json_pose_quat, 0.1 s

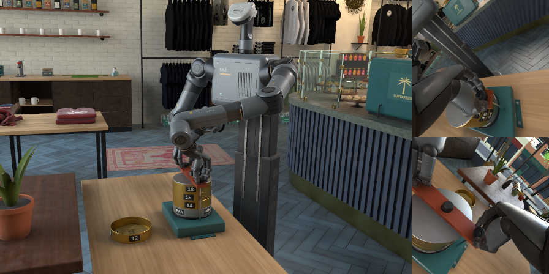R 389 -78 226, 1 1 -100, 90 -44 1, 24, tips 15 26 124, 25 66 125, 6 67 125, -14 60 121. L 508 92 226, 0 0 -100, 100 -3 0, 25, tips 16 -25 123, 25 -65 124, 6 -68 125, -14 -60 121. Base. Camera 1702 960 746, -79 -56 -23, -58 81 2
{"right": {"position": [0.389, -0.078, 0.226], "rotation": [0.000, -0.850, -0.527, -0.005], "gripper": 0.024, "thumb": [0.015, 0.026, 0.124], "index": [0.025, 0.066, 0.125], "middle": [0.006, 0.067, 0.125], "ring": [-0.014, 0.060, 0.121]}, "left": {"position": [0.508, 0.092, 0.226], "rotation": [0.001, -0.716, -0.698, 0.001], "gripper": 0.025, "thumb": [0.016, -0.025, 0.123], "index": [0.025, -0.065, 0.124], "middle": [0.006, -0.068, 0.125], "ring": [-0.014, -0.060, 0.121]}, "base": [0.000, 0.000, 0.000]}

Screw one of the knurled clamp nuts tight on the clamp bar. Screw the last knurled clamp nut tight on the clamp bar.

{"right": {"position": [0.388, -0.078, 0.227], "rotation": [-0.001, -0.763, -0.647, -0.004], "gripper": 0.026, "thumb": [0.015, 0.026, 0.123], "index": [0.025, 0.067, 0.125], "middle": [0.006, 0.068, 0.125], "ring": [-0.014, 0.063, 0.121]}, "left": {"position": [0.506, 0.093, 0.227], "rotation": [0.001, -0.603, -0.798, 0.002], "gripper": 0.026, "thumb": [0.016, -0.024, 0.123], "index": [0.025, -0.066, 0.124], "ring": [-0.014, -0.063, 0.121]}}
